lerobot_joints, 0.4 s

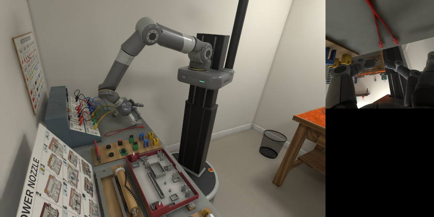R joints 14 69 -23 90 0 86 63, 387 -188 66, -56 40 -72, -69 -70 15, 20, tips 0 -22 158, 30 124 157, 0 20 160, -30 125 157. Torso joints 921. Base. Camera 1078 494 609, -73 -54 -43, -62 79 6
{"j1.pos": 14.1, "j2.pos": 69.4, "j3.pos": -23.4, "j4.pos": 89.5, "j5.pos": 0.5, "j6.pos": 85.6, "j7.pos": 62.7, "grip.pos": 13, "thumb_x.pos": 0.0, "thumb_y.pos": -22.4, "thumb_z.pos": 157.9, "index_x.pos": 30.3, "index_y.pos": 124.3, "index_z.pos": 157.1, "middle_x.pos": 0.0, "middle_y.pos": 20.5, "middle_z.pos": 159.8, "ring_x.pos": -30.3, "ring_y.pos": 124.7, "ring_z.pos": 157.0, "t1.pos": 921.5, "forward.pos": 0.0, "left.pos": 0.0, "turn_left.pos": 0.0}

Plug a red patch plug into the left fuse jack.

{"j1.pos": 13.1, "j2.pos": 71.5, "j3.pos": -23.1, "j4.pos": 88.7, "j5.pos": -0.8, "j6.pos": 83.1, "j7.pos": 61.3, "grip.pos": 13, "thumb_x.pos": 0.0, "thumb_y.pos": -22.8, "thumb_z.pos": 158.2, "index_x.pos": 30.3, "index_y.pos": 124.3, "index_z.pos": 156.7, "middle_x.pos": 0.0, "middle_y.pos": 20.6, "middle_z.pos": 159.7, "ring_x.pos": -30.3, "ring_y.pos": 124.6, "ring_z.pos": 157.0, "t1.pos": 921.5, "forward.pos": 0.0, "left.pos": -0.1, "turn_left.pos": 0.0}
